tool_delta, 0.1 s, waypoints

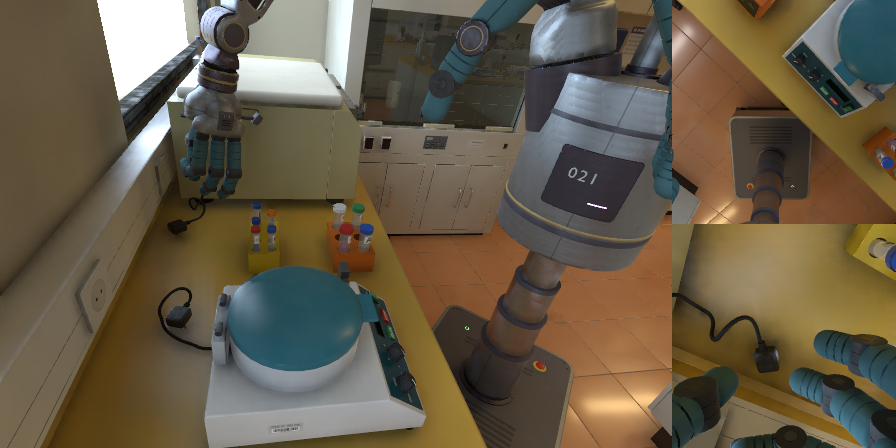R -291 431 829, -21 98 -7, 58 7 -81, 46, tips 0 -57 232, 37 39 234, 0 18 234, -37 -29 185. L 228 101 385, 0 100 0, -81 0 59, 202, tips 0 120 232, 37 -117 234, 0 -117 234, -37 -117 234. Camera 596, 5 53 84, 100 -9 0

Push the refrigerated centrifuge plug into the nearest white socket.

R473488563501494507501t500500500i500500500m500500500r500500501 L500499500500500500500
